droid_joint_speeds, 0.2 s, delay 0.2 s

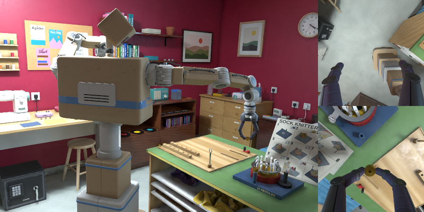R joints 91 62 -117 28 -76 24 -41, 310 -694 947, 1 0 -100, -16 99 0, 20, tips 0 -21 145, 0 15 146. L joints 129 20 -125 73 -83 39 -136, 453 278 1164, 0 0 -100, 0 -100 0, 126, tips 0 75 146, 0 -74 147. Torso joints 578. Base. Camera -1175 -594 1380, 95 26 -19, 27 -96 2

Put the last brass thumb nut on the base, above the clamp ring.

[0.00, -0.01, -0.01, -0.02, 0.01, 0.02, -0.01, 0.96, 0.000, 0.000, 0.000, 0.000, 0.000, 0.000, 0.00, 0.00, 0.01, 0.01, 0.00, 0.00, 0.01, 0.00, 0.000, 0.000, 0.000, 0.000, 0.000, 0.000, 0.000, -0.128, -0.177, 0.00]
